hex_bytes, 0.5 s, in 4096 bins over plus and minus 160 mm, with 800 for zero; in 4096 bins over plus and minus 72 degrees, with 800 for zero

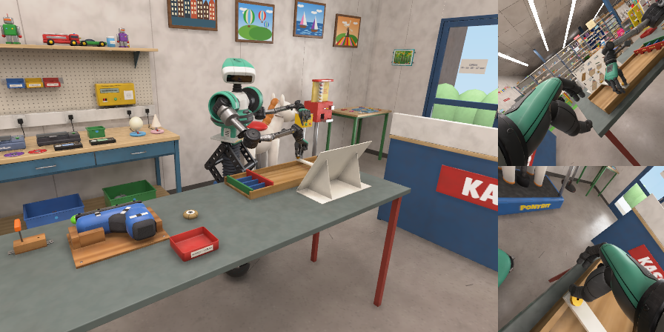R 352 621 2048, -1 100 0, 50 1 86, 46, tips 17 17 124, 24 78 125, 6 78 125, -10 40 66, -22 39 60. L 424 452 2330, 9 82 -56, -14 57 81, 50, tips 15 -14 124, 24 -79 125, 6 -79 125, -10 -40 66, -21 -39 59. Base. Camera 697, 1 33 94, 100 -2 0

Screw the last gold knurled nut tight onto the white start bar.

6D376D8058008008008517FC7D68008008008008008008008008008008008008008008008008008008007AA800800800800800800800800800800800800800800800800800800
